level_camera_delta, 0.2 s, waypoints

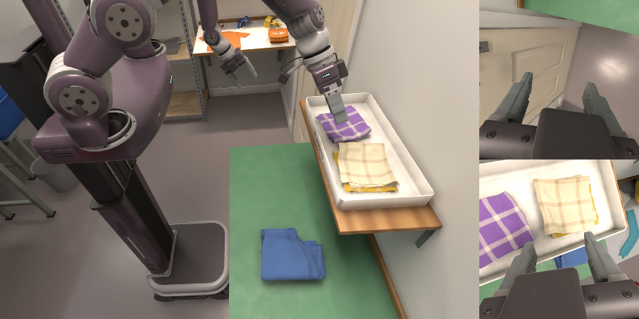R 211 408 521, 39 86 -34, -12 -32 -94, 67. L -13 573 983, 50 86 2, -86 51 -1, 71. Base. Camera 1653, -5 73 68, 100 7 0

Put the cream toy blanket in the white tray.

R443484493519491490516 L500500500500500499514 B500500500
